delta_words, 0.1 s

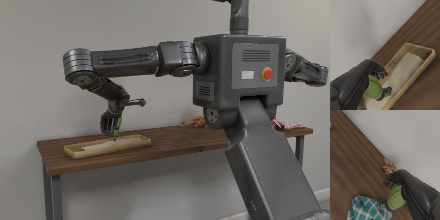R 328 237 1566, 0 100 -1, -67 1 74, 40, tips 15 19 124, 21 74 125, 4 74 125, -13 75 122, -28 77 109. L -220 312 1284, -12 99 7, 35 11 -93, 33, tips 15 -23 124, 21 -70 125, 4 -71 125, -13 -71 122, -28 -73 110. Base. Camera 376, 0 16 99, 100 0 0

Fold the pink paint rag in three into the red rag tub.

R tipaway 0 close 1t500500500i500500500m500500500r500500500l500500500 L up 8 near 1 tipnear 1 tipright 1 close 1t500499500i500500500m500500500r500500500l500500500
